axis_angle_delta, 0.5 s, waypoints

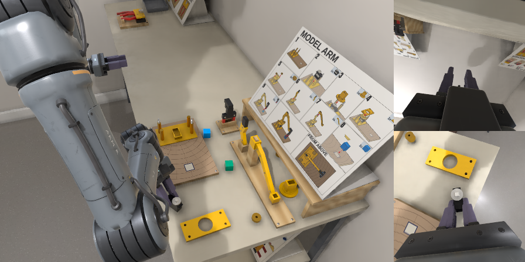R 211 -204 31, 28 -41 -87, -83 -56 0, 20. L 177 434 111, 100 0 0, 0 100 -1, 29. Base. Camera 140 -680 793, 21 67 -71, 95 -30 1

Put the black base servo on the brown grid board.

right position: 0.0 0.1 1.6; rotation: -0.01 0.01 1.00 1.0; gripper: 0.0
left position: 0.0 0.0 0.0
base: 0.0 0.0 0.0
